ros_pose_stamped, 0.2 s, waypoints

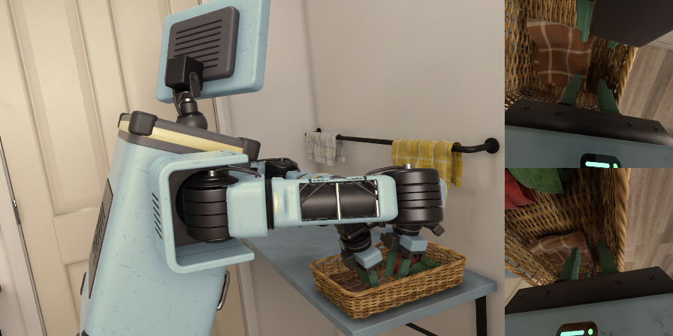R 525 -109 865, -21 15 -97, -5 -99 -15, 32. L 450 -106 866, 29 14 -95, -5 -99 -16, 31. Base. Camera -113 -889 1352, 35 92 -17, 92 -37 -13
right_pose: {position: {x: 0.5254, y: -0.1086, z: 0.8647}, orientation: {x: -0.991, y: 0.015, z: 0.107, w: 0.076}}
right_gripper: {position: 0.0318}
left_pose: {position: {x: 0.4498, y: -0.1057, z: 0.8663}, orientation: {x: -0.986, y: 0.034, z: -0.144, w: 0.074}}
left_gripper: {position: 0.0312}
base: {forward: 0.0000, left: 0.0000, turn_left: 0.000}

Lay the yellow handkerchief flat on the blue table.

right_pose: {position: {x: 0.5254, y: -0.1086, z: 0.8747}, orientation: {x: -0.991, y: 0.015, z: 0.108, w: 0.073}}
left_pose: {position: {x: 0.4498, y: -0.1057, z: 0.8763}, orientation: {x: -0.987, y: 0.033, z: -0.142, w: 0.065}}
left_gripper: {position: 0.0342}
base: {forward: -0.0004, left: -0.0003, turn_left: 0.000}
